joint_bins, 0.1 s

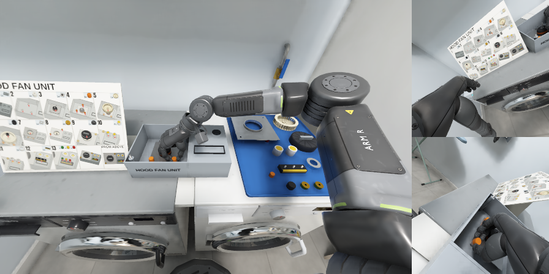R joints 117 36 -114 101 121 -41 -29, 481 -46 42, 0 1 -100, 18 98 1, 12, tips 16 32 124, 24 59 125, 6 60 126, -10 40 59, -22 40 53. L joints 124 100 -75 124 97 -92 20, 332 422 204, 0 0 -100, -100 9 0, 96, tips 15 12 123, 21 -106 124, 4 -106 125, -13 -107 122, -28 -104 102. Torso joints 204. Base. Head -20 35. Camera 142 -29 445, 69 -28 -67, -34 -94 5

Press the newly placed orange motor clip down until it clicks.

128 128 128 128 128 128 128 38 128 127 128 128 129 128 128 129 128 128 128 128 128 128 128 128 128 128 128 128 128 128 255 128 128 128 128 128 128 128 128 128 128 128 128 128 128 128 128 128 128 128 128 128
